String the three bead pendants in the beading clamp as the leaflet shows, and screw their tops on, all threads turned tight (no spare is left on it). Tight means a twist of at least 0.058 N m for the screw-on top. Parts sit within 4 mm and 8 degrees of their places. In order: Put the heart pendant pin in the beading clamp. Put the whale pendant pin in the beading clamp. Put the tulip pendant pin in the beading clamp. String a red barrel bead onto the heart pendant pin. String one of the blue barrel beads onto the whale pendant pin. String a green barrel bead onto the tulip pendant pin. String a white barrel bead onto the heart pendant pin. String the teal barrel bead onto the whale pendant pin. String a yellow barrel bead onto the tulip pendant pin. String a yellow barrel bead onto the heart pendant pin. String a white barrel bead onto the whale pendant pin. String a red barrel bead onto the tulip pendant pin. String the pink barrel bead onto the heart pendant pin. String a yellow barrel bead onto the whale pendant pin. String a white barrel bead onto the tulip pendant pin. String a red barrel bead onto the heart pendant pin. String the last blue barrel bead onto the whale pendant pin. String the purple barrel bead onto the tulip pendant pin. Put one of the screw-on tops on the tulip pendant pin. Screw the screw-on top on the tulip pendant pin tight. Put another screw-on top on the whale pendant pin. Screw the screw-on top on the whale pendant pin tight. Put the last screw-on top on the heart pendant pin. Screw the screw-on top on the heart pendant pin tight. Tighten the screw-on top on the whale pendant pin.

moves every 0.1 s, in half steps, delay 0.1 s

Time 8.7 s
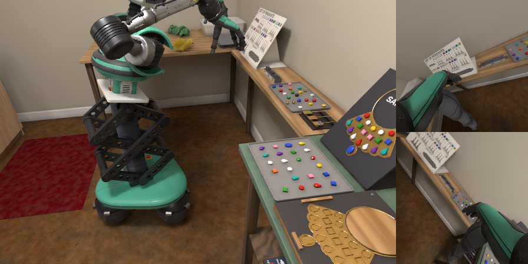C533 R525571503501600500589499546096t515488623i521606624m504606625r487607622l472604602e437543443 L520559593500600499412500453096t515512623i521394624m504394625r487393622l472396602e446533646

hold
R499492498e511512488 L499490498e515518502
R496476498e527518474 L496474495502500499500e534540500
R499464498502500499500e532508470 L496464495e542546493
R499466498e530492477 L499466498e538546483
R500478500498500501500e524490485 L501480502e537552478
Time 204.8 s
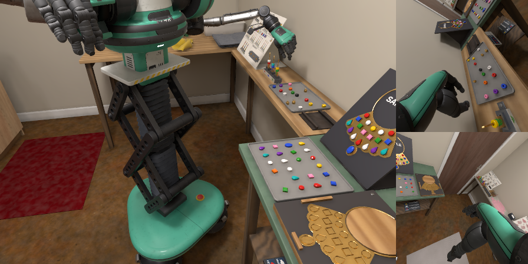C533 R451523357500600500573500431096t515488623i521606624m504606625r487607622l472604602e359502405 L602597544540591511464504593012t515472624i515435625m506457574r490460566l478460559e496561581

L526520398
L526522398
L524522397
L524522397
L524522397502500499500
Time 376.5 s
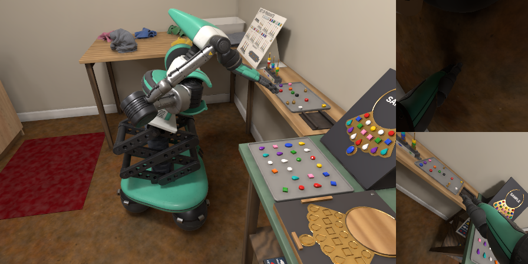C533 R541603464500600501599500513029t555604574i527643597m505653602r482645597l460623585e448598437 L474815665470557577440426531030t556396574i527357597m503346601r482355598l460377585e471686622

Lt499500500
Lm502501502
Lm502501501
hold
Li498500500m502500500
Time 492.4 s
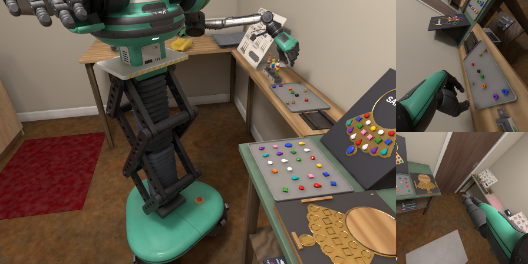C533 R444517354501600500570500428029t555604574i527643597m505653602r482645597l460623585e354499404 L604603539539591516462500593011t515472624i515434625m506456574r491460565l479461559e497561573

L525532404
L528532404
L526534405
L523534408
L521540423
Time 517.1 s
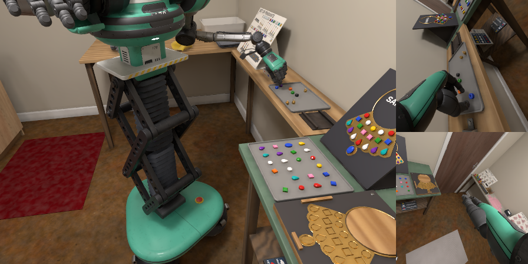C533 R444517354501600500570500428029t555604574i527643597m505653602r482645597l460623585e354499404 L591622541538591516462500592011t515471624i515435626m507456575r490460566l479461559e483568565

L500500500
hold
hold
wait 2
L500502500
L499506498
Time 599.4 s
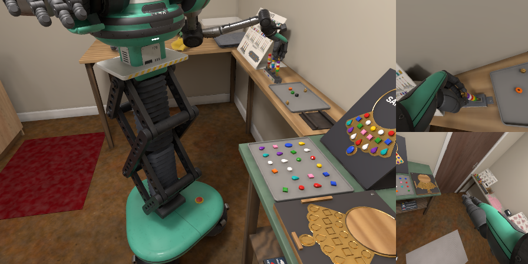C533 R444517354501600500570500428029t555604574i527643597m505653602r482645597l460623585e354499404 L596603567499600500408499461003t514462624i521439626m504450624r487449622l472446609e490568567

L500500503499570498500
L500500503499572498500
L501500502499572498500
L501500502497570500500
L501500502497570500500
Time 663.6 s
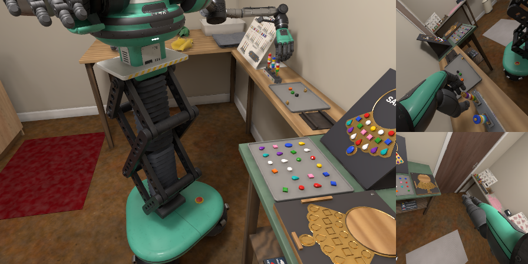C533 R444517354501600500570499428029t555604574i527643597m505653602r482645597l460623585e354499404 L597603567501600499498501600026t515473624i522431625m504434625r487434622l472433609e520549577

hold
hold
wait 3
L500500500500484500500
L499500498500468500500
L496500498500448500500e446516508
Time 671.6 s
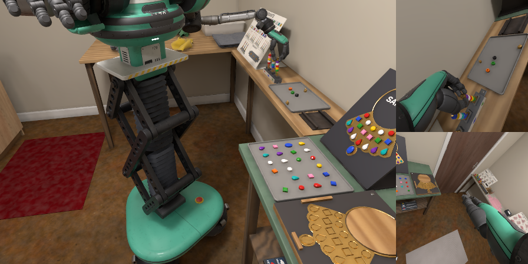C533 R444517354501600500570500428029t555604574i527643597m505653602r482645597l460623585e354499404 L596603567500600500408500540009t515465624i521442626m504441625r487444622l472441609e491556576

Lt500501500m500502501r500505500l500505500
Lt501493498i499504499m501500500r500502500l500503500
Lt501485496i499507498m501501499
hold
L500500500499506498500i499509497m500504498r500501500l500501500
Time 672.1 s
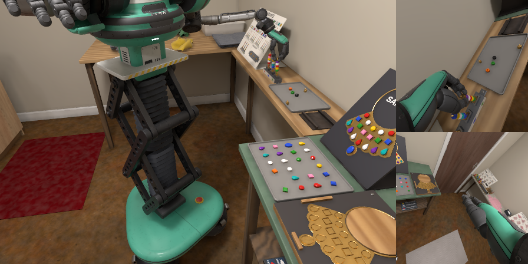C533 R444517354501600500570499428029t555604574i527643597m505653602r482645597l460623585e354499404 L596603567500600500408500540006t515463624i521443626m504442626r487448622l472447609e491556576

L500500500499514498500m500506498
L500502500500526500500m500506497
L502502499500534500500
L503500500500538500500
L503500500500538500500
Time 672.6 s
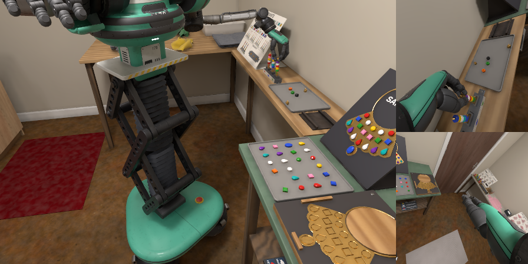C533 R444517354501600500570499428029t555604574i527643597m505653602r482645597l460623585e354499404 L596603566501600499419501558005t516463624i521444626m504443625r487449622l472448609e495555577

L503500500500538500500
L502500499498538501500t498488496
L502500499500538500500i500509497
L500500500500538500500
L500500500500538500500m501505498
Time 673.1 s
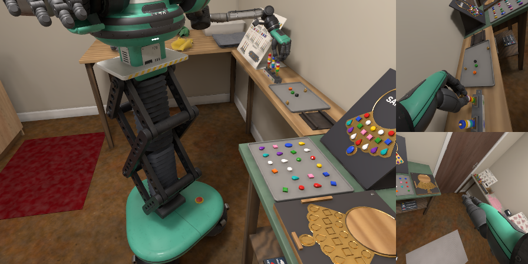C533 R444517354501600500570499428029t555604574i527643597m505653602r482645597l460623585e354499404 L596603566501600499445501583003t517462624i521447625m503442625r487449622l472448609e504553578

L501500502500536500500t497489496i499504498m501506498
L501500502500536500500t497489496m501509497r500501500
L500500500500538500500
L500500500501538502500t496489496i500503499m501510496
L501498502501536502500t496490496i500505498m501509496
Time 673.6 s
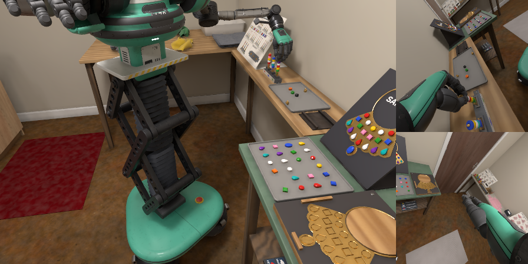C533 R444517354501600500570499428029t555604574i527643597m505653602r482645597l460623585e354499404 L596603566501600499478502597000t517459623i520450624m504441626r487450622l472448609e513550578

L501498502500530500500t500488495m500506497
L501498502500520500500t501487495i500505498
L500498500500510500500l500501500
Lt500490496i499505498m501504498
Lt500495498i499503499m501503499
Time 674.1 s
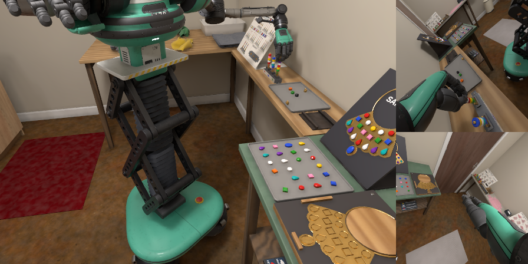C533 R444517354501600500570499428029t555604574i527643597m505653602r482645597l460623585e354499404 L596603567501600499497501600000t516458623i521449624m503443625r487450622l472448609e518548577

Lt499497499i500502500
hold
hold
hold
Li499503499r500501500
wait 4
L501502502t500499499i500499499m500500499r500496500l500497500
Lt499507500i500491500m500494500r500493500l499493500
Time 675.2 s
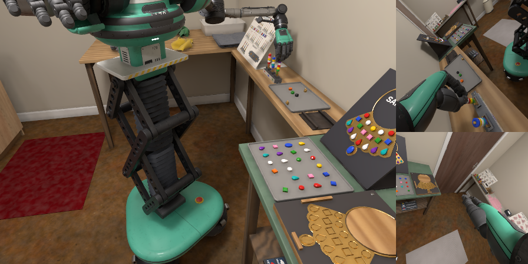C533 R444517354501600500570499428029t555604574i527643597m505653602r482645597l460623585e354499404 L596603566501600499497501600000t516459623i521448625m504443625r487451622l472449609e518548577

L500500500t499513501i500490500m500492500r499481501l500486500
Lt499514502i500487501m500491501r500485500e498492504
Lt499512501l500492500
Lt500505500m500497500l501494500
Lt500501500
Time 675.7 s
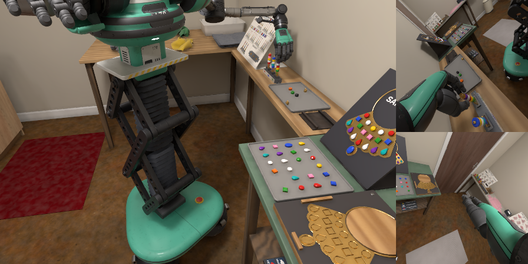C533 R444517354501600500570499428029t555604574i527643597m505653602r482645597l460623585e354499404 L596603567501600499497501600025t515474625i521434625m504434626r487433622l472434609e518547578

Lt500498500
Ll500499500
Lt500499500
hold
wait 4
L500498500500486500500
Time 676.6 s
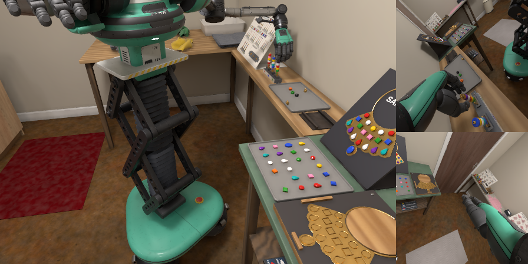C533 R444517354501600500570499428029t555604574i527643597m505653602r482645597l460623585e354499404 L596603566501600499497501600025t515473625i521433626m504433625r487433622l473431609e518547578

L500498500500468500500
L500500500501448502500
L500500500501432502500
L500500500502424499500
L501498502500424497500t500497500i500504500m500503500r500503500l500503500
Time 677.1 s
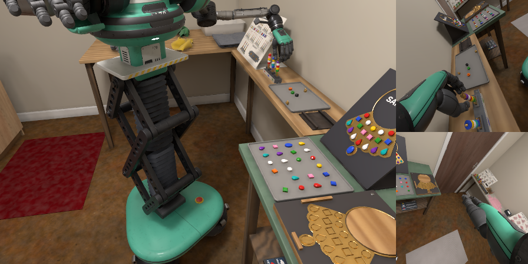C533 R444517354501600500570499428029t555604574i527643597m505653602r482645597l460623585e354499404 L596603567500600500448500586025t515473625i521433626m504433625r487433622l473431609e504553578

L501498502499424498500t500494500i500506500m500505500r500505500l500505500
L501500502500426500500l500505500e445506498
L500500500500442500500t500495500i500506500m500505500r500505500l500505500
L499500498500460500500t500495500i500506500m500505500r500505500l500505500e475516490
L500500500500478500500t500495500i500506500m500505500r500505500l500505500e488524484
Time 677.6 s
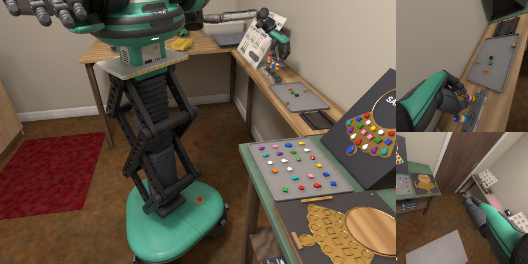C533 R444517354501600500570499428029t555604574i527643597m505653602r482645597l460623585e354499404 L597603567500600500410500543012t515467625i521441626m504440625r487440622l472438609e492556577

L502500499500492500500t500500499i500501500m500505500r500505500l500506500
Lt500500499i500501499m500505500r500505500l500506500e501510492
L500502500m500505500r500505500l500506500
Li500503499r500505500
Lt501492498i500506498m500500499l500503500
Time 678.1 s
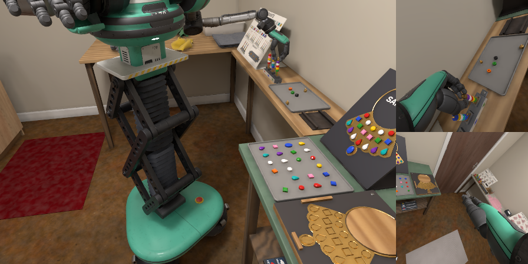C533 R444517354501600500570499428029t555604574i527643597m505653602r482645597l460623585e354499404 L597603567500600500408500540008t514468624i521442626m504447626r487447622l472446609e492559575

Lt502486496i500509497m500501498
L500500500500508500500t502481494i499511497m500502498
L500500500500516500500t502483494i499511496
L501500502500526500500t502490497i499510497m500501500r500501500
L501500502498534501500i499511496
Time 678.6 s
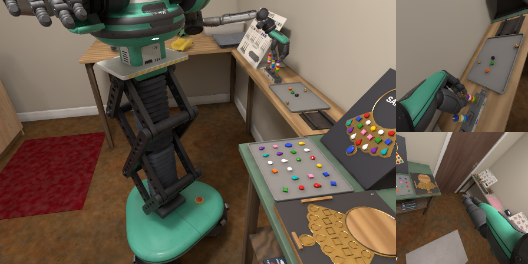C533 R444517354501600500570500428029t555604574i527643597m505653602r482645597l460623585e354499404 L597603567500600500413500550004t515464624i521441626m504447624r487450622l472448609e494558575

L503500500500536500500
L503500500500538500500
L502500499500538500500
L502500499500538500500
L502500499500538500500
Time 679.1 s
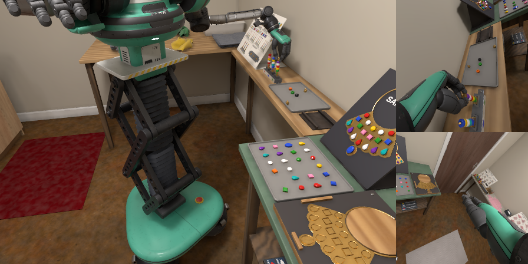C533 R444517354501600500570499428029t555604574i527643597m505653602r482645597l460623585e354499404 L597603567501600499436501577005t516464624i521441626m504448624r487450622l472448609e501556577

L502500499500538500500
L500500500500538500500
L500500500500538500500t499490497
L502500499500538500500
L502500499500536500500
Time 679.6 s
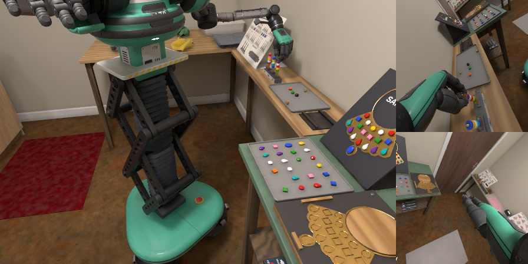C533 R444517354501600500570499428029t555604574i527643597m505653602r482645597l460623585e354499404 L597603566501600499468501595005t515465624i521442626m504448624r487450622l472448609e511553577

L500500500501536502500
L500498500500536500500
L500498500500530500500
L500498500500520500500
L500500500500510500500
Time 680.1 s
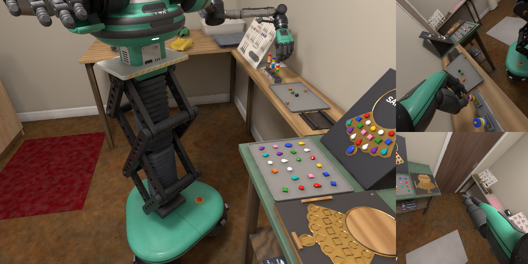C533 R444517354501600500570500428029t555604574i527643597m505653602r482645597l460623585e354499404 L597603566501600499496501600005t515465624i521442626m504448624r487450622l472448609e519549576

hold
hold
hold
hold
hold
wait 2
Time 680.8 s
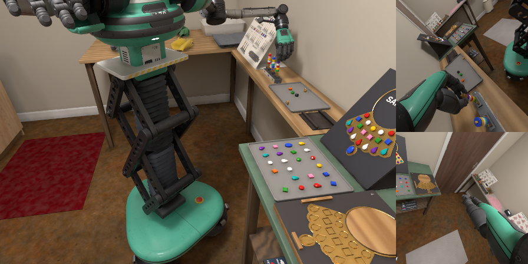C533 R444517354501600500570500428029t555604574i527643597m505653602r482645597l460623585e354499404 L597603566501600499497501600005t515465624i521442626m504448624r487450622l472448609e519549576

L500498500501500502500t499492497i500508497
L500498500501502502500t500497499i500503499
Lt500501500i500499500m500499500
L500498500500500500500t500501500r500498500l500498500
Lt500502500i500498500m500497500r500497500l500497500
Lt500502500i500498500m500497500r500496500l500496500
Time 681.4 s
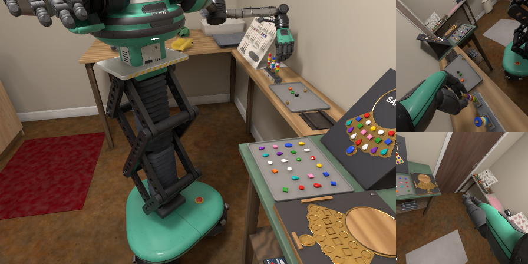C533 R444517354501600500570499428029t555604574i527643597m505653602r482645597l460623585e354499404 L597603566500600499498501600009t515467624i521440626m504446625r487449622l472446609e520549576

Lt500505500i500495499m500493500r500494500l500494500
Lt500507500i500493499m500489500r501491500l500487500
Lt500505500r500486500
Li500497500m500494501r500491500l500491500
Lm500497501r500494500
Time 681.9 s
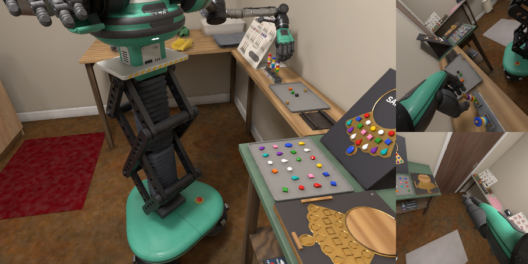C533 R444517354501600500570500428029t555604574i527643597m505653602r482645597l460623585e354499404 L597603566500600499498501600025t515473624i521433625m504435625r487435622l472433609e520549576

Lr500498500
hold
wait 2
L500500503500484500500
L500500503500466500500e467508508
L497500503500448500500
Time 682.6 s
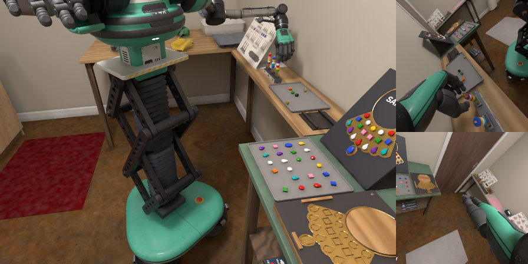C533 R444517354501600500570500428029t555604574i527643597m505653602r482645597l460623585e354499404 L597603567500600499485501599026t515473624i521433625m504433625r487433622l472431609e516550577

L497498503500432500500
L498500501499424498500
L497500500499424498500t500498500i500503500m500503500r500503500l501504500
L497500500500424500500t500496500i500505500m500505500r500505500l501506500
L499500498500426500500t500496500i500505500m500505500r500505500
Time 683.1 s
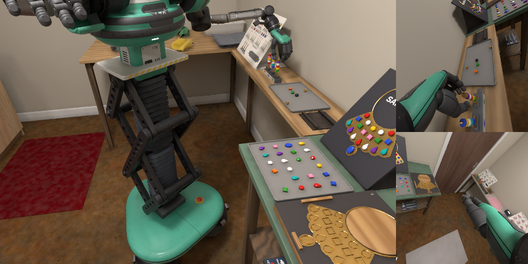C533 R444517354501600500570499428029t555604574i527643597m505653602r482645597l460623585e354499404 L597603567500600500426500567022t515472624i521435625m504436625r487435622l473434610e498556577

L500498497500442500500t500496500i500505500m500505500r500505500l500506500
L499500498500460500500t500496500i500505500m500505500r500505500l500505500
L500500500500478500500i500505500m500505500r500505500l500506500
L500502500500492500500t500496500i500506500m500505500r500505500l500506500
Lt500501500i500501500m500505500r500505500l500506500
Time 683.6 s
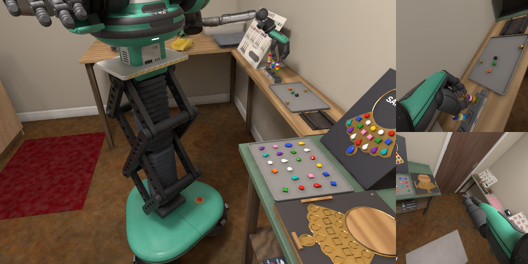C533 R444517354501600500570500428029t555604574i527643597m505653602r482645597l460623585e354499404 L597603567500600499408501539010t515467624i521441626m504443626r487443622l473443610e492558575

Lm500505500r500505500
Lt500498500i500504499m500500499r500506500l500503500
Lt501491498i499507498m500500499
Lt501484495i499510497m500501498
L500500500500506500500t502481494i499511496m500503499
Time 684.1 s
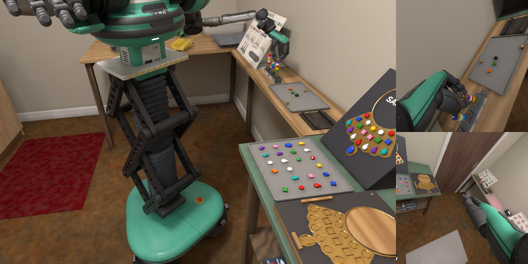C533 R444517354501600500570499428029t555604574i527643597m505653602r482645597l460623585e354499404 L597603567500600499408500539007t514466624i521443626m504446624r487450622l472448610e492559575

L501500502500516500500i499512496m500503499
L501500502500526500500t503485495i499513495
L503500500500534500500i499514495
L503500500500538500500i499515494
L503500500500538500500
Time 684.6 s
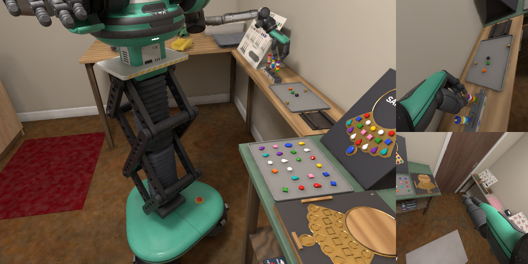C533 R444517354501600500570499428029t555604574i527643597m505653602r482645597l460623585e354499404 L597603567501600499421501561004t514464624i521441626m504449624r487450622l472448610e497557576

L503500497500538500500
L503500497500538500500
L502500499500538500500
L500500500501538502500
L500498500501538502500
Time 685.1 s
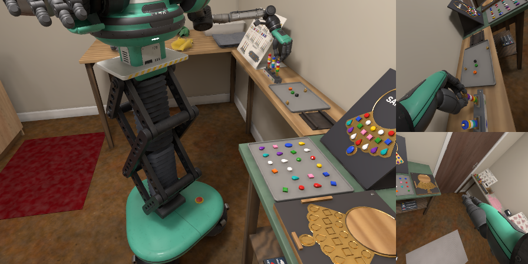C533 R444517354501600500570499428029t555604574i527643597m505653602r482645597l460623585e354499404 L598603567501600499448501585004t515464624i521442626m504449624r487450622l472448610e505554577

L502498499500536500500
L502500499500536500500e535482504
L502500499500538500500
L499498498500538500500
L499498498500536500500
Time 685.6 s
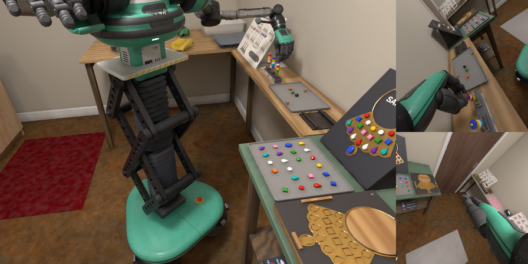C533 R444517354501600500570499428029t555604574i527643597m505653602r482645597l460623585e354499404 L598603566501600499481501598004t515464624i521442626m504449624r487450622l472448610e515550577

L500500500500530500500
L500498500500520500500
L500498500501510502500
hold
hold
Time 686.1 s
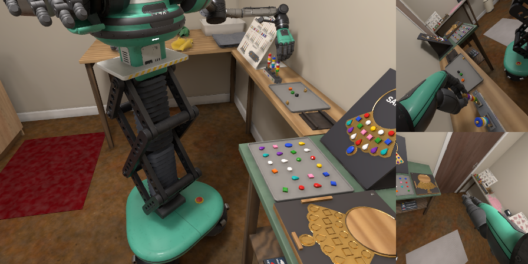C533 R444517354501600500570499428029t555604574i527643597m505653602r482645597l460623585e354499404 L598603566501600499497501600004t515464624i521442626m504449624r487450622l472448610e520548577

hold
hold
hold
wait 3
Lt501492498i500508498
L500500503499502498500t500499500i500501500
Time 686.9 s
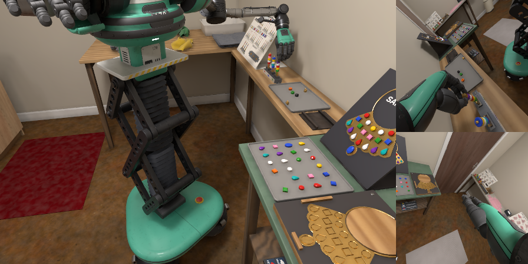C533 R444517354501600500570500428029t555604574i527643597m505653602r482645597l460623585e354499404 L598603566500600499497501600004t515464624i521441626m504449624r487450622l472448610e520548577

Lt500501500i500499500m500499500r500499500l500499500
L498500501500500500500t500502500i499499500m500498500r500498500l500498500
L500500500i500498499m500497500r500497500l500497500
Lt500502499i500498499m500496500r500496500l500496500
Lt500507500i500492499m500489501r500493499l499490500
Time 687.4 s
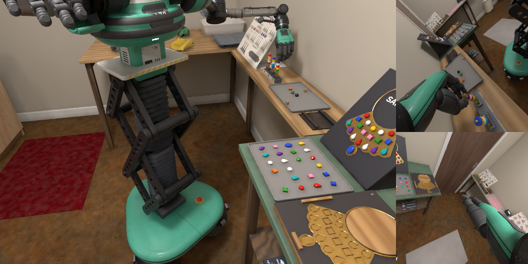C533 R444517354501600500570499428029t555604574i527643597m505653602r482645597l460623585e354499404 L598603567501600499497501600009t515467624i521439626m504446623r487447622l472445610e520548577

Li500494499m500488501r500488500l500489500
Li500496500
Lm500495501r500491501l501492500
Lr500495500
hold
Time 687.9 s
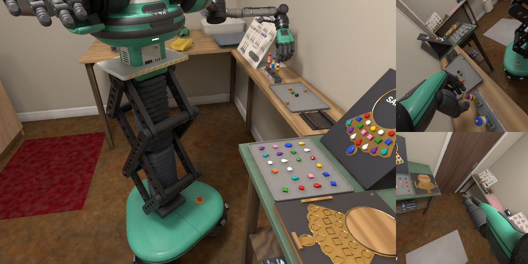C533 R444517354501600500570499428029t555604574i527643597m505653602r482645597l460623585e354499404 L598603567501600499497501600025t515473624i521433626m504434625r487434622l473431610e520548577

hold
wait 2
L498498501498484501500
L498498501498466501500
L497500503501448502500
L497500503501432502500e431520507
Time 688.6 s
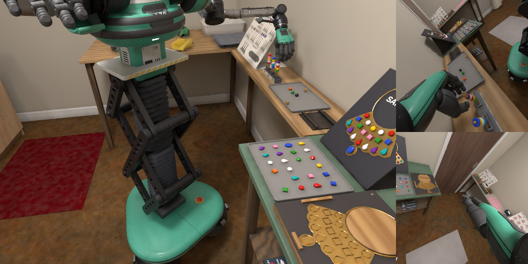C533 R444517354501600500570500428029t555604574i527643597m505653602r482645597l460623585e354499404 L598603567500600499480501598026t515474624i521433626m504434625r487433622l473430610e513551577

L496500501500424500500
L497500500500424500500t500497500i500504500m500502500r500503500l500503500
L499500498500424500500t500495500i500506500m500505500r500505500l500505500
L499500498500426500500t500495500i500506500r500505500
L499498498502442499500t500496500i500506500m500505500r500505500l500506500
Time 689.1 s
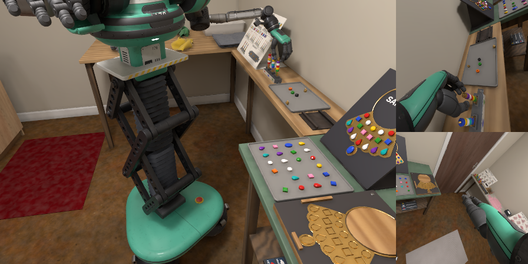C533 R444517354501600500570499428029t555604574i527643597m505653602r482645597l460623585e354500403 L597603567499600499421500562019t515470624i521437626m504437625r487436622l473434610e495556577

L499498498500462500500t500496500i500506500m500505500r500505500l500506500
L499500498500478500500t500496500i500506499m500505500r500505500l500506500
L500502500t500498500m500505500r500505500l500506499
Lt500501500i500501499m500505500r500505500l500506499
Lm500505500r500505500l500506500
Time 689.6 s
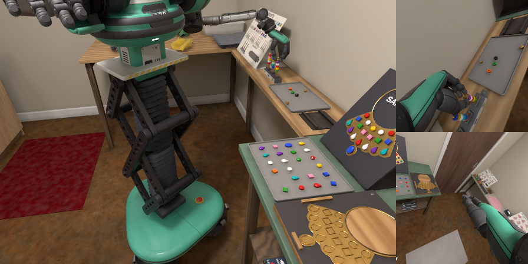C533 R444517354501600500570500428029t555604574i527643597m505653602r482645597l460623585e354499403 L597603567500600500408500539010t514468625i521443626m504444625r487443622l473443609e492557576

Lt501498500i500501500m500503500r500505500
Lt501491498i500504499m500500499
Lt502484496i499507498m500500499
L500500500500506500500t502481494i499510496m500502498
L500500500499516498500t502484495i499511496
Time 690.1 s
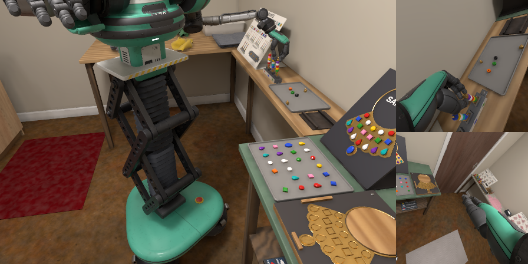C533 R444517354501600500570499428029t555604574i527643597m505653602r482645597l460623585e354500404 L597603567500600500408500540005t514465624i521442626m504447624r487449622l472448610e492557576

L503500500499526498500i499514495m500503499r500502500l500501500
L503500500500534500500t502492497i500512496m500500501
L504500499500538500500t502496499i500510497m500498501
L504500499500538500500m500498501
L504500499500538500500
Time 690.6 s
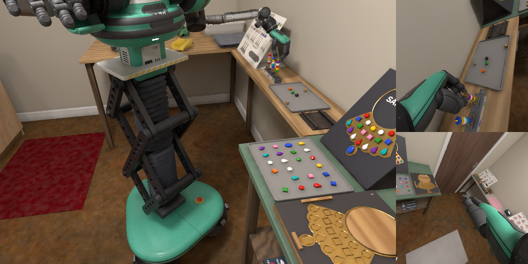C533 R444517354501600500570499428029t555604574i527643597m505653602r482645597l460623585e354499404 L597603567501600499423501564005t515465624i522442626m504449624r487451622l472448610e498555577

L502500499500538500500t501493498i499507498
L502500499500538500500
L502500499500538500500t501493498l500501500
L499498498500538500500m500501500
L499498498500538500500
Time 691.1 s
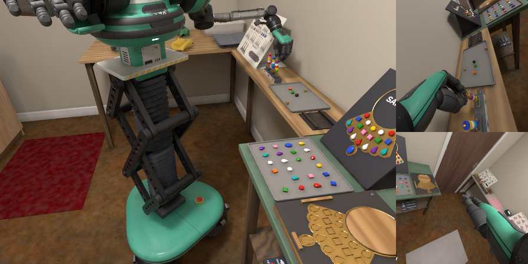C533 R444517354501600500570499428029t555604574i527643597m505653602r482645597l460623585e354499404 L598603566501600499451501587000t515459623i521447625m504448624r487451622l472449610e507553578

L499500498500538500500
L499500498500536500500r500501500e537480503
L499498498501536502500
L500498500501536502500
L500500500500530500500
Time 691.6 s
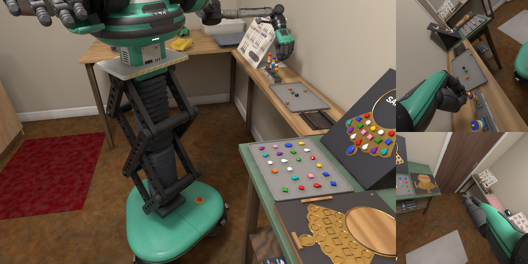C533 R444517354501600500570499428029t555604574i527643597m505653602r482645597l460623585e354499404 L598603566501600499484501599000t515458622i521447625m504449625r487452622l472449610e517549578

L497500500500520500500t501496499i500504499m500501500
L497498500500510500500t501494498i500505498m500502499
Lt501493497i500506498
Lt501491497i500507498m500502499
Lt502490496i499508497m500502499
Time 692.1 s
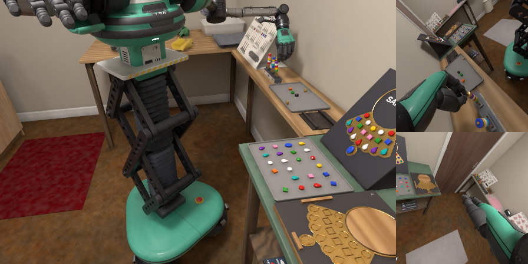C533 R444517354501600500570500428029t555604574i527643597m505653602r482645597l460623585e354499404 L598603566501600499497501600000t515457622i521447625m504449624r487452622l472449610e520548577

hold
Lt501498500i499504499m500501500r500501500l500501500
Lt500503501i500501499m500500501
Li501501500
Ll500501500
